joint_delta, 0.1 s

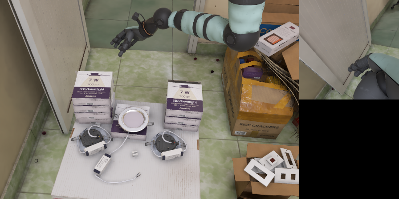R joints 67 -19 98 -32 -35 70, 291 -236 703, 72 27 -64, 9 -95 -30, 96, tips 15 -13 123, 26 106 124, 5 106 125, -16 107 122, -40 102 103. Torso joints 280. Base. Camera 377 645 1426, -16 -62 -76, -97 23 2

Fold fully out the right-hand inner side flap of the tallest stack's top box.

done
